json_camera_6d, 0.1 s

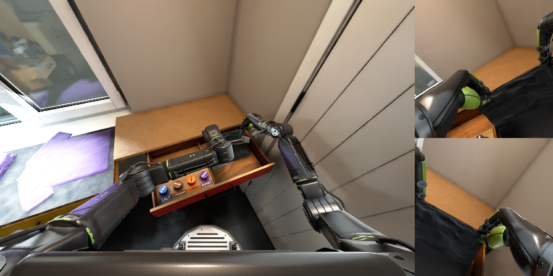R 195 -57 747, -27 32 91, -32 -92 23, 0, tips 14 38 125, 25 48 125, 7 50 127, -10 43 56, -22 41 51. L 33 -7 700, -2 24 97, 32 92 -22, 0, tips 16 -41 125, 26 -49 125, 6 -48 126, -10 -43 56, -22 -41 51. Base. Head 0 50. Camera 716, 0 -64 -77
{"right": {"position": [0.195, -0.057, 0.747], "rotation": [-0.908, 0.233, -0.349, -0.322, -0.919, 0.226], "gripper": 0.000, "thumb": [0.014, 0.038, 0.125], "index": [0.025, 0.048, 0.125], "middle": [0.007, 0.050, 0.127], "ring": [-0.010, 0.043, 0.056], "little": [-0.022, 0.041, 0.051]}, "left": {"position": [0.033, -0.007, 0.700], "rotation": [0.946, -0.311, 0.096, 0.325, 0.920, -0.219], "gripper": 0.000, "thumb": [0.016, -0.041, 0.125], "index": [0.026, -0.049, 0.125], "middle": [0.006, -0.048, 0.126], "ring": [-0.010, -0.043, 0.056], "little": [-0.022, -0.041, 0.051]}, "base": [0.000, 0.000, 0.000], "head": [0.001, 0.873]}

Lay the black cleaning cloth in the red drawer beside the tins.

{"right": {"position": [0.191, -0.061, 0.767], "rotation": [-0.909, 0.234, -0.346, -0.326, -0.915, 0.237], "gripper": 0.000, "thumb": [0.017, 0.063, 0.116], "index": [0.021, 0.038, 0.120], "middle": [0.004, 0.036, 0.119], "ring": [-0.010, 0.043, 0.056], "little": [-0.021, 0.041, 0.052]}, "left": {"position": [0.026, -0.009, 0.722], "rotation": [0.945, -0.314, 0.097, 0.328, 0.914, -0.238], "gripper": 0.000, "thumb": [0.018, -0.064, 0.116], "index": [0.021, -0.038, 0.120], "middle": [0.005, -0.038, 0.120], "ring": [-0.011, -0.042, 0.056], "little": [-0.021, -0.041, 0.052]}, "base": [0.000, 0.000, 0.000], "head": [0.004, 0.872]}
